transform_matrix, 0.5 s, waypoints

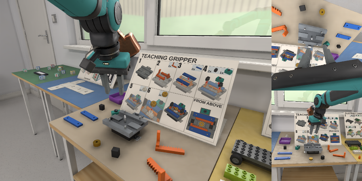R 524 -15 178, 30 1 -95, 1 100 1, 36. Camera 78 -177 351, 92 19 -35, 20 -98 -1
matrix: -0.953 0.012 0.303 0.524 0.015 1.000 0.007 -0.015 -0.303 0.011 -0.953 0.178; gripper: 0.036

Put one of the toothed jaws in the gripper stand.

matrix: -0.897 0.016 0.441 0.494 0.014 1.000 -0.008 -0.162 -0.441 -0.001 -0.897 0.089
